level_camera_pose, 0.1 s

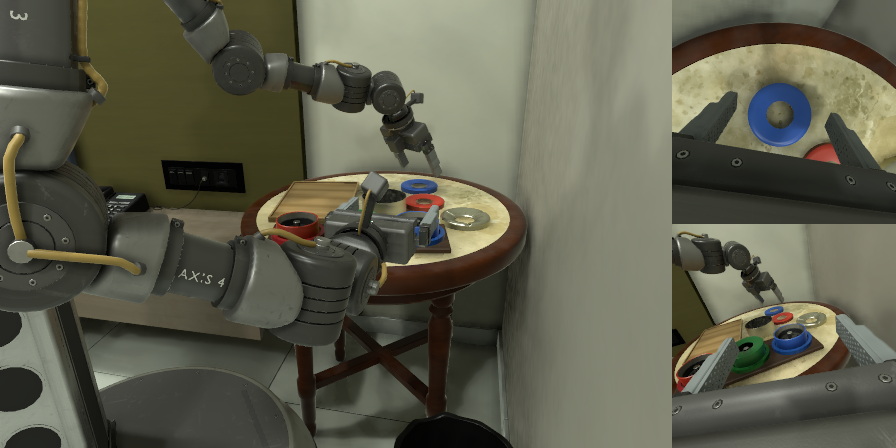R 72 262 678, 38 0 92, 92 0 -38, 110. L 185 333 1144, 40 87 29, 58 0 -81, 100. Base. Camera 532, -1 38 92, 100 4 0
R518566420538500592592500462110 L546583536540587529558500419100 B500500500

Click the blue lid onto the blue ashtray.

L546589536
